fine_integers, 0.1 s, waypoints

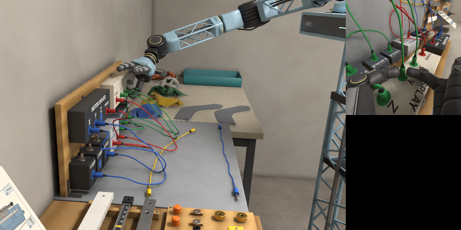R 787 -265 179, 47 68 -56, 16 56 81, 13, tips 0 -20 158, 30 120 161, 0 16 159, -30 115 164. Base. Camera 879 1143 529, -18 -94 -30, -98 18 4
78747,-26491,17924,5214,24413,12247,1275,0,-1968,15775,3034,12019,16102,0,1637,15931,-3034,11520,16436,0,0,0

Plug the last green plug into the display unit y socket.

77553,-25778,17694,5514,23251,12725,2096,0,-2406,15764,3034,12246,15857,0,2107,15968,-3034,12462,15704,30,0,4
